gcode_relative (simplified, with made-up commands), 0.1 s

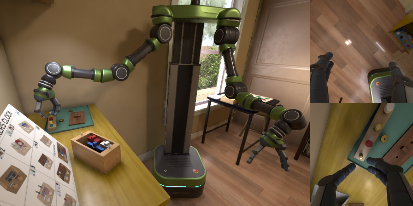R 440 -815 916, -2 -1 -100, -91 42 1, 26, tips 0 -22 145, 12 21 146, -12 21 146. L 613 281 767, 22 -6 -97, -25 -97 0, 126, tips 0 75 145, 12 -74 147, -12 -74 147. Base. Camera 1159 -273 1258, -94 2 -34, 1 100 3

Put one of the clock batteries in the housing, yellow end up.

T1 G91 G1 X0.3 Y0.1 Z-8.2 A0.0 B0.0 C0.0 S25.7
